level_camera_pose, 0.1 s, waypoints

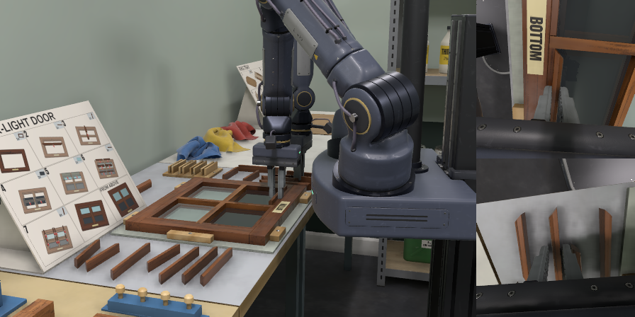R 171 438 1686, -1 100 0, -36 0 -93, 19. L 92 420 1443, 0 100 -1, -95 0 32, 11. Base. Camera 460, 0 22 97, 100 1 0
R543609671499600500464500407019 L523605611500600499405500532011 B500500500

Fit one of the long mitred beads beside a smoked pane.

R543609671500600500464500407000 L523605611500600500405500532017 B501500500
